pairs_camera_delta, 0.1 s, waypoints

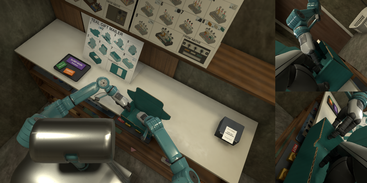R 37 182 1220, 15 39 91, -61 -69 40, 35, tips 15 11 125, 15 78 126, 6 43 74. L -66 106 1231, 28 56 78, -79 -34 52, 1, tips 16 -40 122, 18 -65 126, 7 -45 64. Base. Camera 1945, 5 -53 -85

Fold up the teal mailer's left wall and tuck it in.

R: position x=+2 y=+7 z=+8 rotation rx=-0.6 ry=-0.2 rz=+0.0 grip=-17 thumb thumb_x=+4 thumb_y=+10 thumb_z=-1 index index_x=+0 index_y=-1 index_z=+0 middle middle_x=+0 middle_y=+0 middle_z=+0 | L: position x=-1 y=-1 z=+0 rotation rx=-0.2 ry=+0.3 rz=-0.1 grip=-1 thumb thumb_x=+2 thumb_y=-16 thumb_z=-7 index index_x=+3 index_y=+29 index_z=-14 middle middle_x=+0 middle_y=+0 middle_z=+0 | base forward=+0 left=+0 turn_left=+0.0
